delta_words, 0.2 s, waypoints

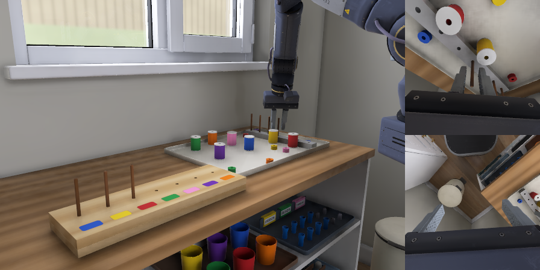R 602 -2 954, 0 100 0, -100 0 -8, 110. L 263 231 1115, 2 97 25, -100 0 7, 22. Base. Camera 289, 0 23 97, 100 0 0

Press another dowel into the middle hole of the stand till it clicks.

R right 0 tipaway 0 L right 0 close 22 B500500500
